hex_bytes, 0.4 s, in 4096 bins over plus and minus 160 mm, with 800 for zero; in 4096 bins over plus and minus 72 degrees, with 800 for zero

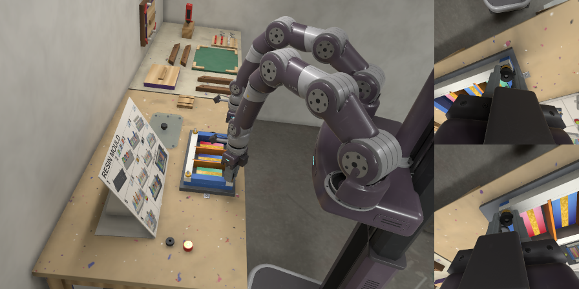R 153 837 1145, 0 100 0, -29 0 -96, 27. L 141 837 878, -1 100 1, -59 0 -81, 27. Base. Camera 922, 7 62 78, 99 -11 0

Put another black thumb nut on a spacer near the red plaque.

7FF8007FA8008008099967FF800800802806802996800800800
